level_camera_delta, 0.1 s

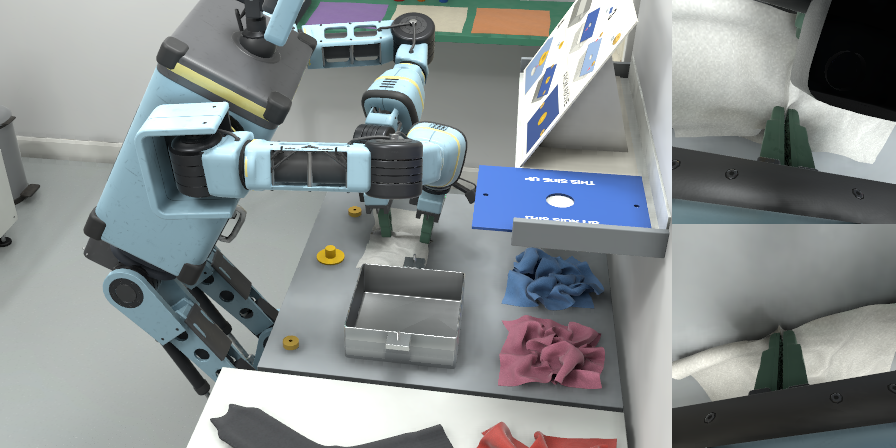R 163 1022 1562, -12 99 3, -25 0 -97, 2. L 82 1021 1587, 12 99 -2, -24 1 -97, 2. Base. Camera 1041, -1 53 85, 100 2 0

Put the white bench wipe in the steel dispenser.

R500479499500501499498 L499480500499500501498 B500500500
